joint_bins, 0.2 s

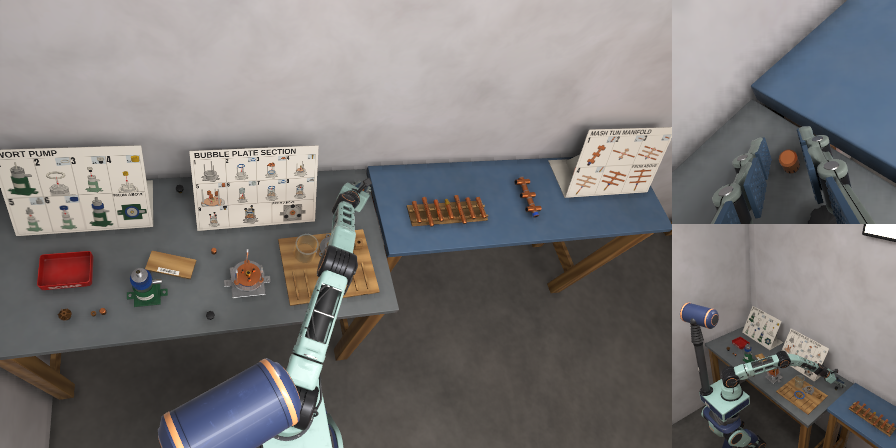R joints 28 74 7 53 92 -15 91, 793 -426 43, 60 -51 -61, -65 -76 0, 30. Torso joints 354. Base. Camera -142 161 1598, 44 -25 -86, -20 -96 18

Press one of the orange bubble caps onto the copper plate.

127 133 125 125 123 130 135 50 128 128 128 128
